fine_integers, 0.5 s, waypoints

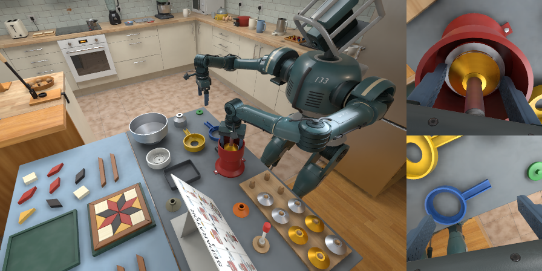R 400 -402 212, 1 0 -100, -20 -98 0, 110. L 442 -58 139, 0 -1 -100, 71 -71 1, 71. Base. Camera 863 500 779, -35 -69 -64, -88 48 -4
40016,-40213,21178,31236,-3104,95,11000,44195,-5791,13909,28914,12019,-70,7095,0,0,0

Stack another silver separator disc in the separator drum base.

40036,-40228,21174,31237,-3103,94,11000,44207,-5658,16983,28906,12022,-60,7095,-20,1,1
